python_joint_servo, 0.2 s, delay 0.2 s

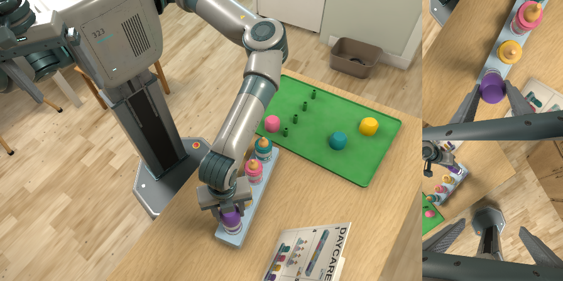R joints 136 48 -84 127 -41 101 -65, 338 -218 545, 0 0 -100, -50 -87 -1, 128. L joints 90 2 -103 71 94 -78 -141, 654 -76 149, 0 0 -100, 50 87 0, 56. Torso joints 846. Base. Camera 946 -227 998, -51 26 -82, 63 76 -14
right.servo_j([2.366, 0.846, -1.464, 2.213, -0.719, 1.770, -1.129])
right.gripper.move(0.128)
left.servo_j([1.564, 0.029, -1.797, 1.233, 1.636, -1.355, -2.462])
left.gripper.move(0.056)
torso.move(0.846)
base.move(0.000, 0.000, 0.000)

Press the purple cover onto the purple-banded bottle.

right.servo_j([2.365, 0.846, -1.465, 2.214, -0.719, 1.769, -1.129])
left.servo_j([1.554, 0.025, -1.800, 1.224, 1.630, -1.351, -2.466])
left.gripper.move(0.047)
